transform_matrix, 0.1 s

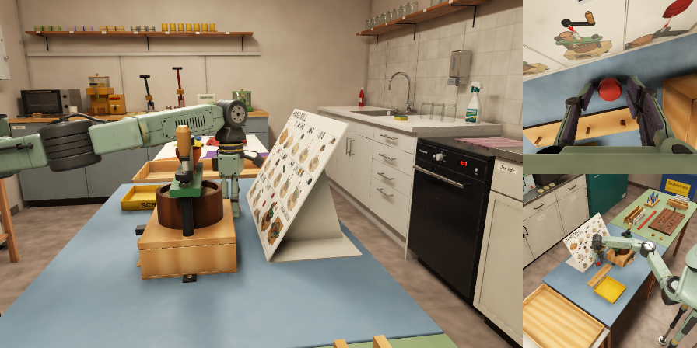R 823 -126 20, 0 -1 -100, -39 -92 1, 55. Base. Camera 661 -1011 337, 25 94 -25, 96 -27 -1
matrix: 0.922 -0.387 0.000 0.823 -0.387 -0.922 -0.007 -0.126 0.003 0.006 -1.000 0.020; gripper: 0.055
base: 0.000 0.000 0.000

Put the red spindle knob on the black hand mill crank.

matrix: 0.922 -0.387 0.000 0.824 -0.387 -0.922 -0.007 -0.125 0.003 0.006 -1.000 0.020; gripper: 0.031
